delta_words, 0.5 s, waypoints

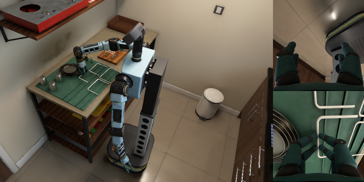R -356 1231 1366, 12 99 -6, 88 -14 -46, 1, tips 18 -9 130, 19 8 131, -19 7 131, -19 -9 130. L 78 1647 741, 31 95 -5, -44 19 88, 112, tips 19 66 131, 19 -66 131, -19 -66 131, -19 66 131. Base. Camera 2128, 7 72 69, 100 -10 0

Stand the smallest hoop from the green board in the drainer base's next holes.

R up 64 away 1 tipaway 0 close 1t500510495i500484492m500484492r500517492 L right 0 B500500500
